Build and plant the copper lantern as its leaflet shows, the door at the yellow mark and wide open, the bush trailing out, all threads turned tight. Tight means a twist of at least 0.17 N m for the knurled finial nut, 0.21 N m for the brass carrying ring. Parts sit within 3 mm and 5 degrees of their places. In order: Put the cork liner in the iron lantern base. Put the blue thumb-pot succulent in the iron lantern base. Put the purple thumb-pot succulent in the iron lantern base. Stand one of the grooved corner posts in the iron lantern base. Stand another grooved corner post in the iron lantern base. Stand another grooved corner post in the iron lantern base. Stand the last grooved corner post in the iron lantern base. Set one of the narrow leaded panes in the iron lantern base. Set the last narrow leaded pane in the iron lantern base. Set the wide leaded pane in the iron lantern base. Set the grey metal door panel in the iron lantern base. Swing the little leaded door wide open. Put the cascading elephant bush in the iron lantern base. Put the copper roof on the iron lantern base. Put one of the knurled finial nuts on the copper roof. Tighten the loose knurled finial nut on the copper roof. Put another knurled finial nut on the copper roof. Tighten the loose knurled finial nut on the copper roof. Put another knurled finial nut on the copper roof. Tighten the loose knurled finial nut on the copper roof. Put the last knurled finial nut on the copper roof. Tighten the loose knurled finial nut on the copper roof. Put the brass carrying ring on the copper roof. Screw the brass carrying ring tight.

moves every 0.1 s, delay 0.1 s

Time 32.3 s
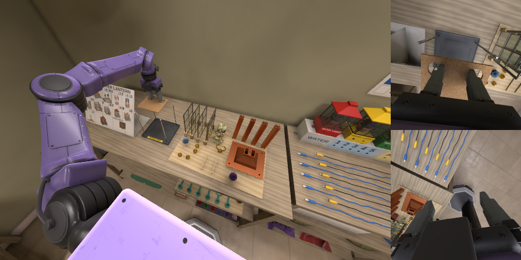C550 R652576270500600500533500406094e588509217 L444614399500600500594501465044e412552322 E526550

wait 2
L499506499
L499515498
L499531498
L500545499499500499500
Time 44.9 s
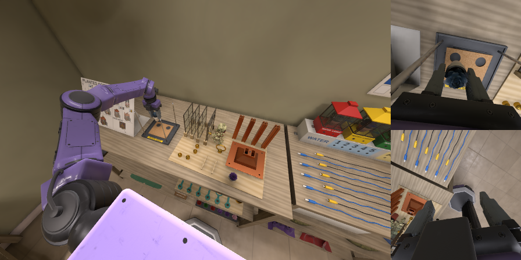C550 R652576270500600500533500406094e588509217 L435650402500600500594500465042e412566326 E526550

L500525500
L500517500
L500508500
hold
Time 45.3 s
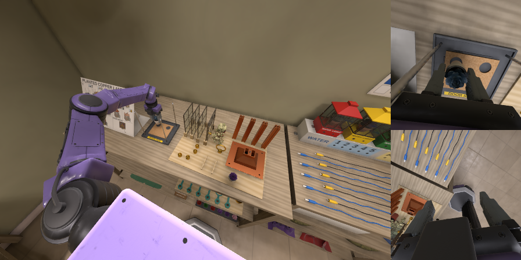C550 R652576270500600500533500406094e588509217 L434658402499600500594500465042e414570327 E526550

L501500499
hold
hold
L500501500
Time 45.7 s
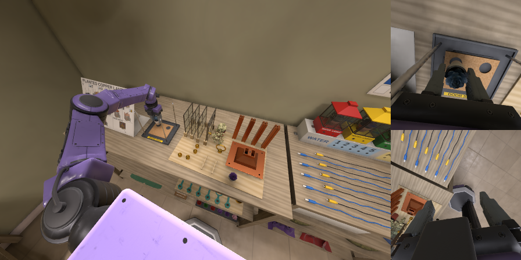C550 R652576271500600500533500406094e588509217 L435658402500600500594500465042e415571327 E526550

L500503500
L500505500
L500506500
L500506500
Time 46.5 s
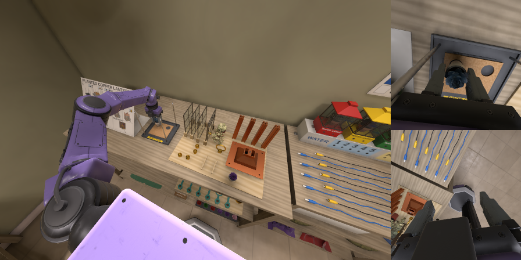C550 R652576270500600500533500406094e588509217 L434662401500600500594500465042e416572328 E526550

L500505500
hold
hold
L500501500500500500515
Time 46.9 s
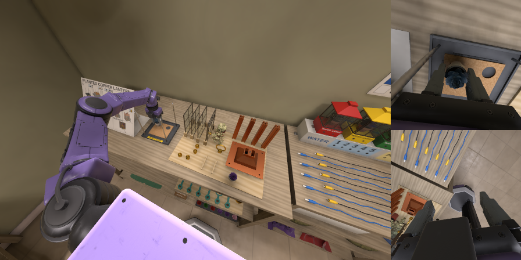C550 R652576270500600500533500406094e588509217 L434664402499600500594501465042e416573328 E526550

hold
L500500500
hold
L500498499
L500492499
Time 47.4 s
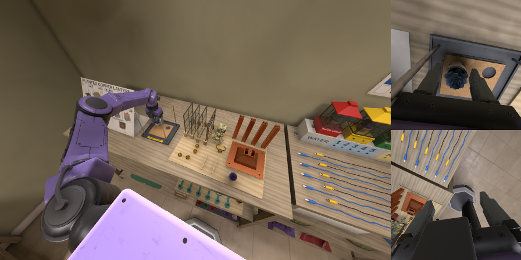C550 R652576270500600500533500406094e588509217 L435664402499600500594500465057e416573328 E526550

L500485500
L500475500
L500470500
L503473498
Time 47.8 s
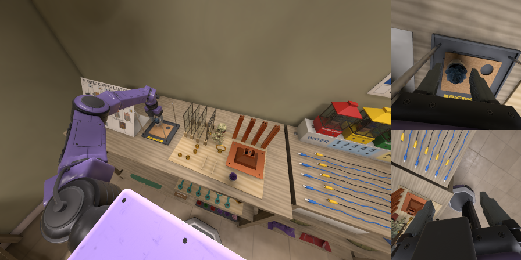C550 R652576270500600500533500406094e588509217 L434660402499600500594501465057e415571327 E526550

L506478496
L515478488
L525473480
L538468470500502499500
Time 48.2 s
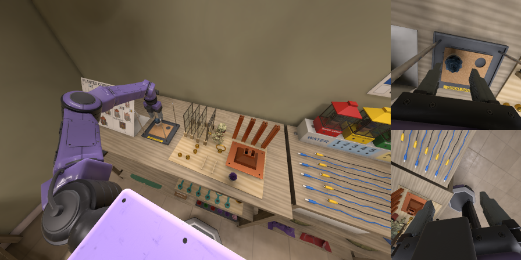C550 R652576270500600500533500406094e588509217 L437651400499600500594501465057e412566325 E526550

L546466462500505500500
L552469456500510500500
L554474453499514500500
L555482451499518500500
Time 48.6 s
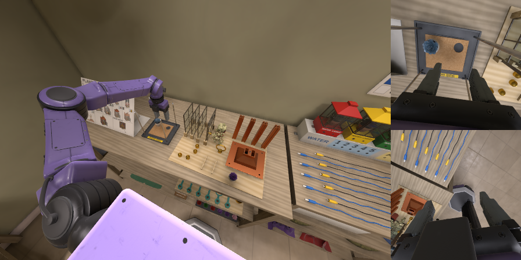C550 R652576271500600500533500406094e588509217 L452639388500600501592501460057e407560321 E526550

L556488450499521500500
L557495448499525500500
L557500447499527500500
L557505447499529499500e521496511
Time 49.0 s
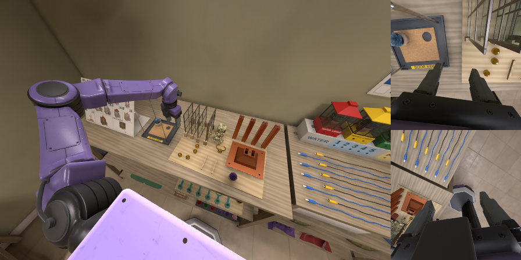C550 R652576270500600500533500406094e588509217 L471634371499600501579501439057e408555321 E526550

L557509448499530499500
L557513449499531499500
L557515450499532499500
L557517450499532500500
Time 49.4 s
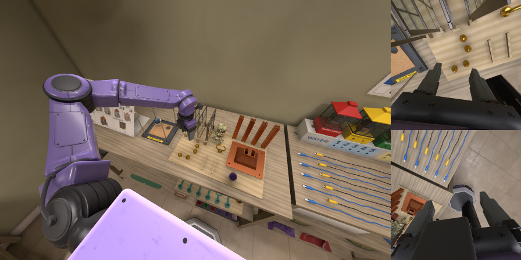C550 R652577271501600500533500406094e588509217 L491636352500600501553501415057e417553325 E526550

L558518450499531500500
L558519450499529499500
L559519451499528499500
L558519451499526499500
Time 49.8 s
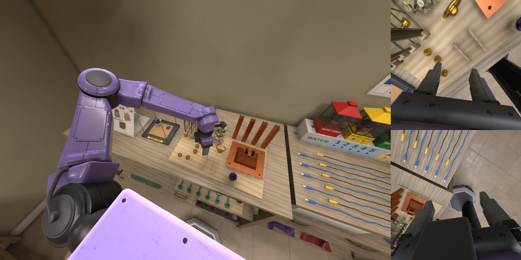C550 R652577270501600500533500406094e588509217 L512642335499600500517500401057e436553330 E526550

L559519452499524499500
L556518455499519499500
L551516460500515499500
L542512467500511499500
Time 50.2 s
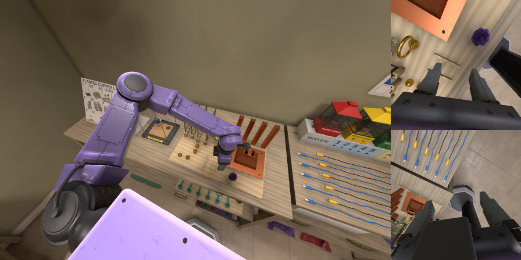C550 R652577270501600500533500406094e588509217 L532649319499600500488500401057e458556331 E526550

L532510475500508499500
L520508484
L510507492
L504505497
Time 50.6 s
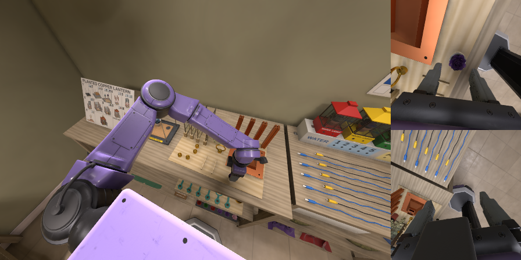C550 R652577271500600500533500406094e588509217 L544653309499600500477500403057e472560328 E526550

L501502499499500499500
hold
L500500500
hold
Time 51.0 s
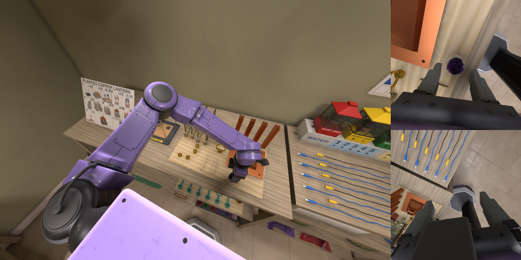C550 R652577270500600500533500406094e588509217 L545654309500600500477500403057e473561328 E526550

L500501500500500500503
L500507500
L500515500
L500523500501500500500
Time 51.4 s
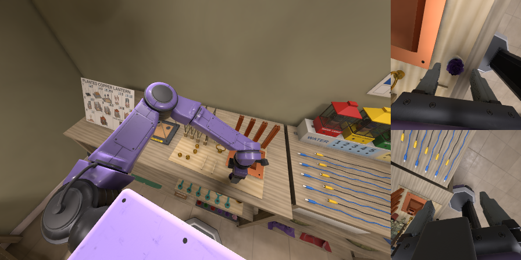C550 R652577271500600500533500406094e588509217 L545655309500600499477499403060e473562328 E526550

L500526501
L500523501
L500516501
L500509500
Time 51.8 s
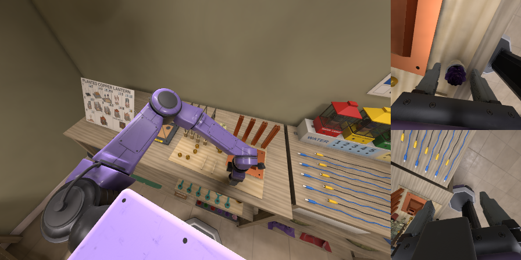C550 R652577270500600500533500406094e588509217 L545664309500600500477500403060e475566328 E526550

L500503500
hold
hold
L500499500500500500497
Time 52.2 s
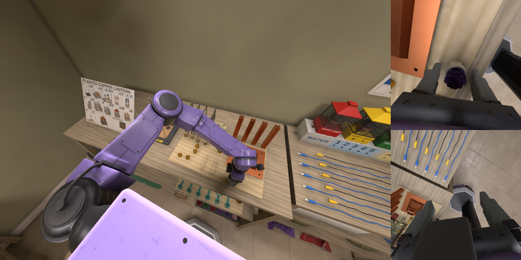C550 R652577271500600500533500406094e588509217 L545665309500600500477500403060e475568328 E526550

L500500500500500500496
L500500500500500500497
hold
L499500500500500500497
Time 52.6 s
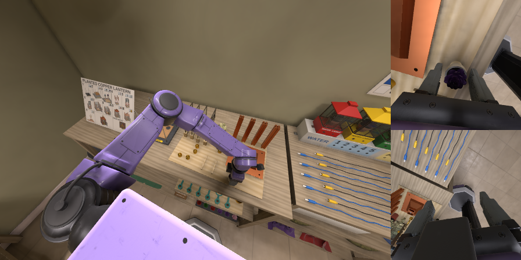C550 R652577270500600500533500406094e588509217 L545665309500600500477500403054e475568328 E526550

hold
L500500500500500500497
hold
L500499500500500500497
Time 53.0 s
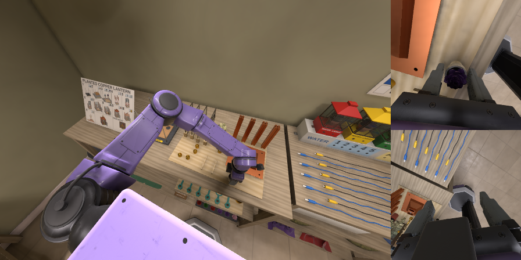C550 R652577270500600500533500406094e588509217 L545665309500600500477500403048e475568328 E526550

hold
L500500500500500500497
L500500500
L500500500500500500497
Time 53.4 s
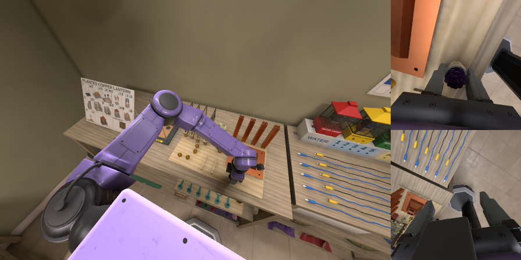C550 R652577271500600500533500406094e588509217 L545665309500600500477500403042e475568328 E526550

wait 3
L500496500
L500490500
L499485501
L496485504
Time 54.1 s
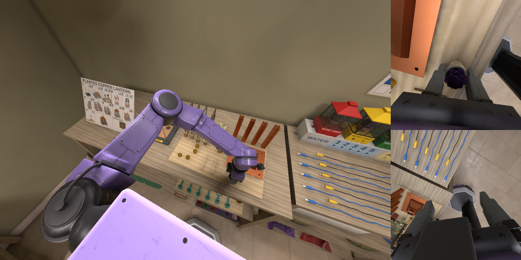C550 R652577270500600500533500406094e588509217 L545664309500600500477500403041e475567328 E526550

L489485511
L478485523
L467481535500497500500
L456477544500492500500
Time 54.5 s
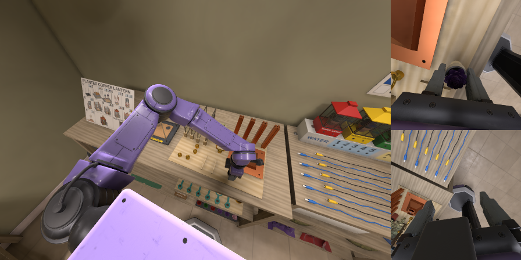C550 R652577271500600500533500406094e588509218 L542658312500600500477500403041e470563330 E526550

L449472549500485500500
L445470549500480500500
L444470548500476501500
L444470547500473501500
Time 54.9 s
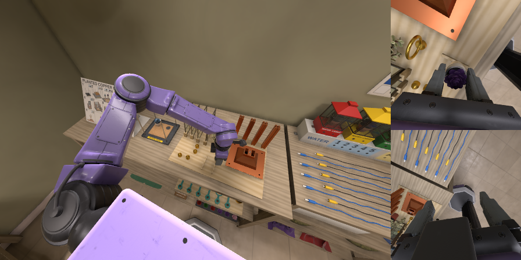C550 R652577270500600500533500406094e588509217 L525649329501600501492501400041e450557332 E526550

L443472548500470501500
L442474548500467501500
L441477549500466501500
L440480550500465500500
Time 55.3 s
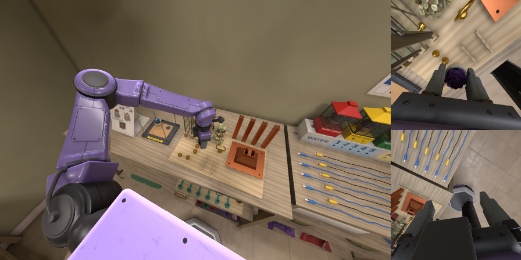C550 R652577270500600500533500406094e588509217 L505639346500600500527500404041e428553329 E526550

L440486551500465500500
L439492551500465501500
L440500552500467501500
L441507554500469501500
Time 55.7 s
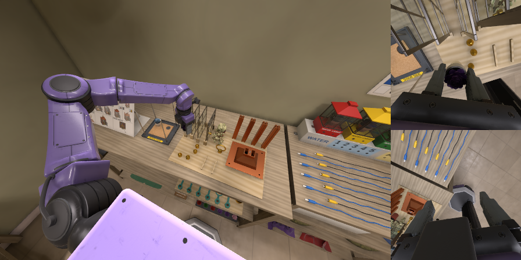C550 R652577270500600500533500406094e588509217 L484634363501600500564500423041e414554324 E526550

L444516554500472501500
L448524553500475501500
L455528548500480501500
L463529541501485501500
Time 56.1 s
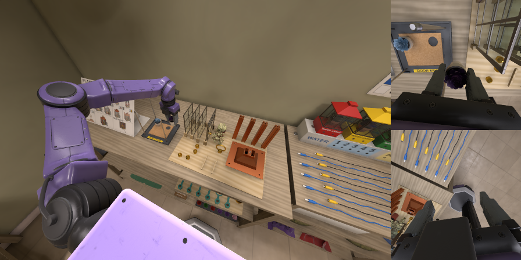C550 R652577270500600500533500406094e588509217 L464638382501600499587499451041e410558323 E526550

L474526530501490501500
L484521520501494501500
L492521512
L497525505
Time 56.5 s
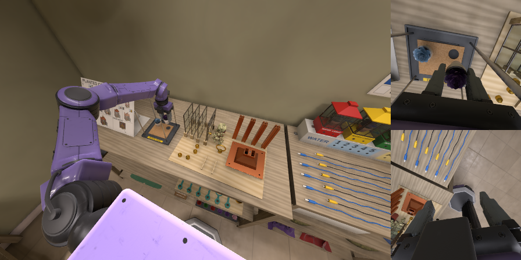C550 R652577270500600500533500406094e588509217 L453648393500600499593500464041e414563326 E526550

L499528502
L500524500
L500516500
L500508500
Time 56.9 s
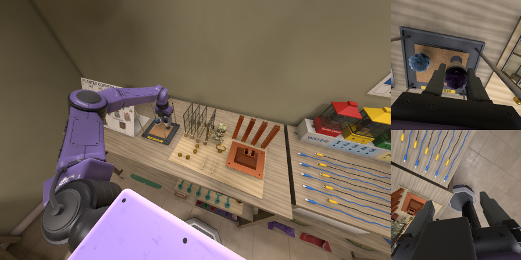C550 R652577270500600500533500406094e588509217 L452657395500600500594500465041e416567328 E526550

hold
hold
hold
hold
L500501500
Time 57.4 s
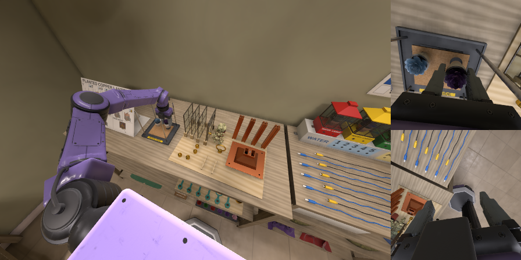C550 R652577270500600500533500406094e588509217 L452659395500600500594500465041e417568328 E526550

L500503500
L501505500
L501506500
L501507500
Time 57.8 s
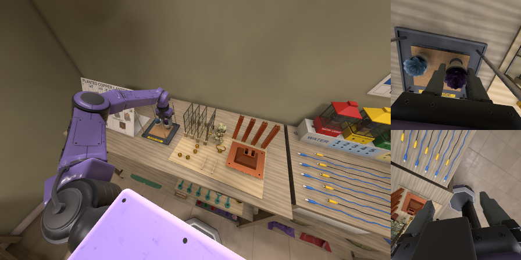C550 R652577270500600500533500406094e588509217 L452660395500600500594500465041e417569328 E526550

L500507500
L500507500
L500506499
L500506499
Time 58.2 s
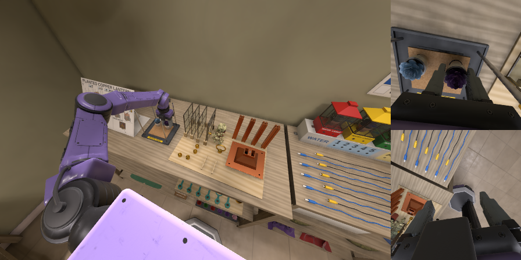C550 R652577270500600500533500406094e588509217 L452663395499600500594500465041e418570328 E526550

L500505500
hold
hold
hold
L500501500500499500516
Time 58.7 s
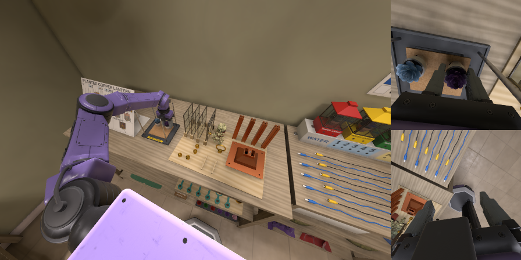C550 R652577271500600500533500406094e588509217 L452664395500600500594500465041e418571329 E526550

hold
hold
hold
L500495499
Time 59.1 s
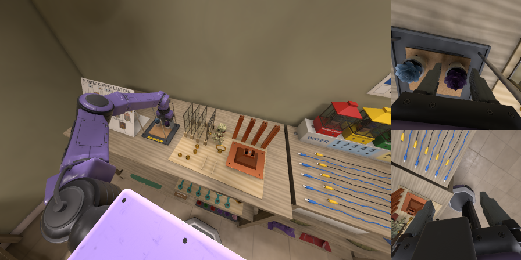C550 R652577270500600500533500406094e588509217 L452664395500600500594500466057e418571329 E526550

L500488499
L500479500
L500472500
L500469499
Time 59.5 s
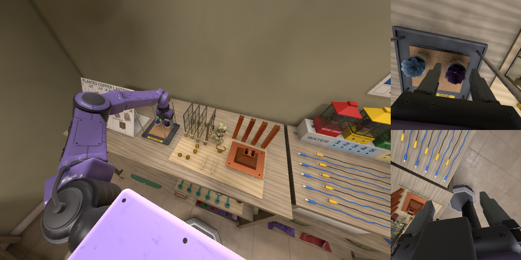C550 R652577270500600500533500406094e588509217 L453660395500600500594500466057e417569328 E526550

L500471497
L502467492500500500500
L505457486501500499500
L514446482503499499500
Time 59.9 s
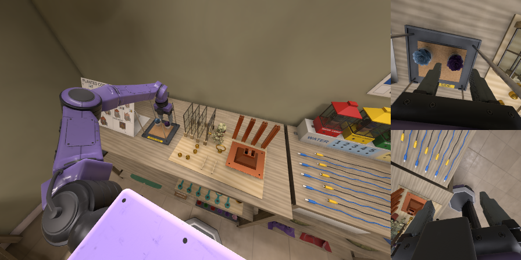C550 R652577270500600500533500406094e588509217 L453648393500600501594500466057e414564326 E526550

L523439480504498499500
L536439481505498499500
L548444484505498499500
L559455489505497498500
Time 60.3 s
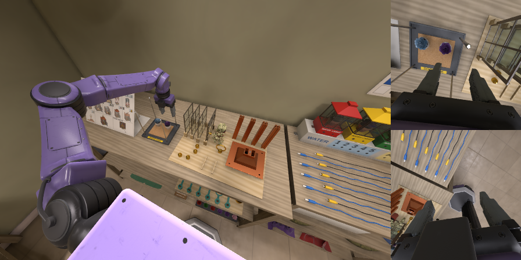C550 R652576271501600500533500406094e588509218 L462627387501600506595501467057e408556321 E526550

L567466493506497498500
L572477498506497498500
L575487501507497498500
L577494504506497497500
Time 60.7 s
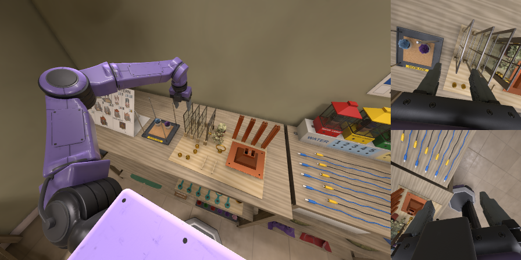C550 R652577270501600500533500406094e588509217 L486615385503599514596501471057e418549324 E526550

L578500505506497497500
L577503507506498497500
L575505506506498497500
L568504505
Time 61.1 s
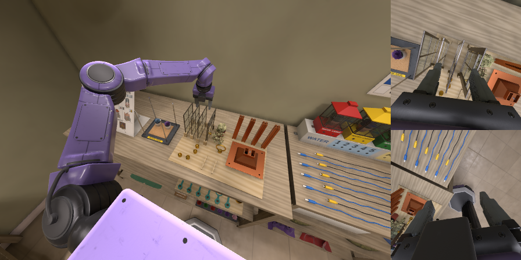C550 R652577270501600500533500406094e588509217 L513615387505598521597501474057e439548329 E526550

L558503503503499498500
L544502503503499499500
L530501502
L517500502
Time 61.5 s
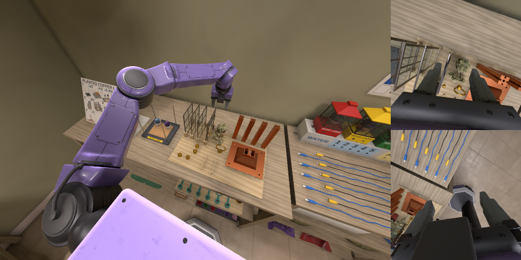C550 R652577270500600500533500406094e588509217 L533616388506597525597500476057e458551330 E526550

L507500501
L502499501500500499500
hold
hold
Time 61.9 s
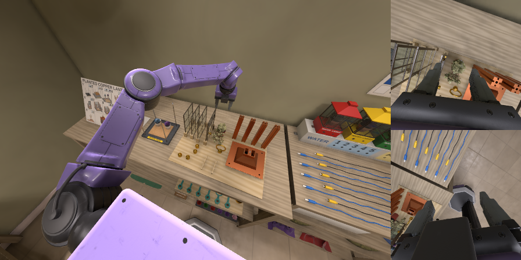C550 R652577270500600500533500406094e588509217 L536616388506597525597500476057e463552329 E526550

hold
B500500495
B500500481
R500500499 L500500499 B500500463
L502500498 B500500450
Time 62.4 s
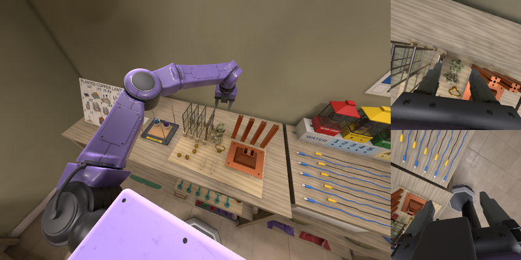C550 R652576270501600500533500406094e588509217 L536616388507597525597499476057e463552329 E526550

R503501496 B500500449
B500500460
B500500480
R496498503 L496500502
